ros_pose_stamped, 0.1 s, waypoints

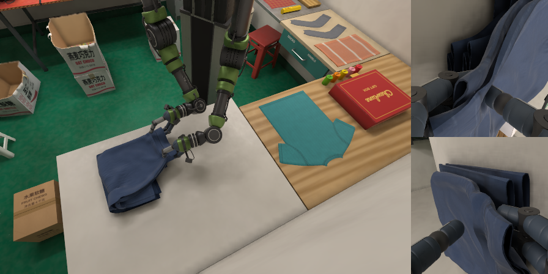R 416 26 74, 77 -40 -50, -41 30 -86, 30, tips 0 -23 145, 12 25 146, -12 24 146. L 488 133 60, 50 -55 -67, 54 -41 74, 0, tips 0 7 142, 12 -8 144, -12 -9 144. Base. Camera 733 429 865, -46 -20 -87, -48 87 5
right_pose: {position: {x: 0.4163, y: 0.0260, z: 0.0742}, orientation: {x: -0.419, y: 0.758, z: -0.416, w: 0.277}}
right_gripper: {position: 0.0305}
right_thumb: {thumb_x: 0.0000, thumb_y: -0.0232, thumb_z: 0.1446}
right_index: {index_x: 0.0115, index_y: 0.0246, index_z: 0.1462}
right_middle: {middle_x: -0.0115, middle_y: 0.0241, middle_z: 0.1463}
left_pose: {position: {x: 0.4883, y: 0.1331, z: 0.0599}, orientation: {x: 0.830, y: 0.384, z: 0.124, w: 0.386}}
left_gripper: {position: 0.0000}
left_thumb: {thumb_x: 0.0000, thumb_y: 0.0065, thumb_z: 0.1418}
left_index: {index_x: 0.0115, index_y: -0.0083, index_z: 0.1443}
left_middle: {middle_x: -0.0115, middle_y: -0.0085, middle_z: 0.1442}
base: {forward: 0.0000, left: 0.0000, turn_left: 0.000}

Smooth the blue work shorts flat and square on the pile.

right_pose: {position: {x: 0.4147, y: 0.0270, z: 0.0694}, orientation: {x: -0.425, y: 0.773, z: -0.389, w: 0.265}}
right_gripper: {position: 0.0209}
right_thumb: {thumb_x: 0.0000, thumb_y: -0.0177, thumb_z: 0.1453}
right_index: {index_x: 0.0115, index_y: 0.0187, index_z: 0.1464}
right_middle: {middle_x: -0.0115, middle_y: 0.0182, middle_z: 0.1465}
left_pose: {position: {x: 0.4889, y: 0.1329, z: 0.0600}, orientation: {x: 0.829, y: 0.384, z: 0.123, w: 0.388}}
left_gripper: {position: 0.0001}
left_thumb: {thumb_x: 0.0000, thumb_y: -0.0151, thumb_z: 0.1285}
left_index: {index_x: 0.0115, index_y: 0.0097, index_z: 0.1354}
left_middle: {middle_x: -0.0115, middle_y: 0.0089, middle_z: 0.1356}
base: {forward: 0.0001, left: -0.0004, turn_left: 0.000}
